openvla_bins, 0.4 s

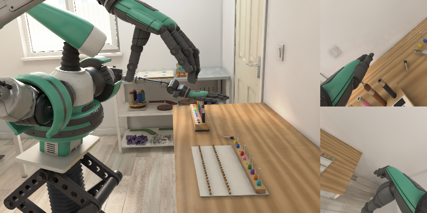R 0 -57 510, 6 96 28, 97 1 -24, 96, tips 15 -12 123, 21 106 124, 4 106 125, -13 107 122, -28 104 102. L 250 22 1415, 51 85 14, -83 45 33, 29, tips 56 -104 74, 27 -143 97, 4 -153 102, -17 -145 97, -40 -123 85. Base. Camera 522, -5 -96 -28

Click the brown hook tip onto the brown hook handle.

128 128 128 128 128 128 255 128 128 128 128 128 128 128 128 128 128 128 128 128 128 128 125 121 122 128 128 128 77 128 128 128 128 128 128 128 128 128 128 128 128 128 128 128 128 128 128
